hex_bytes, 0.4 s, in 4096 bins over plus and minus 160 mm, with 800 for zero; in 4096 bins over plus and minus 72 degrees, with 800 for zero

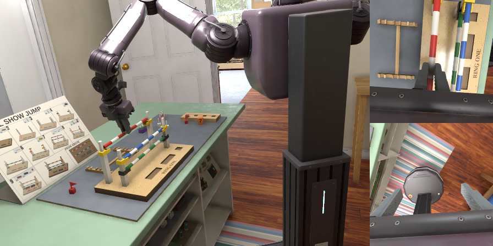R 401 280 1406, 0 100 0, 99 0 15, 110. L -265 390 1063, 12 95 27, 91 0 -42, 11. Base. Camera 1379, -4 34 94, 99 11 0

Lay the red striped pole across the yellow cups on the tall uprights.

8008008008008008000007D57FF886800800800EFD800800800
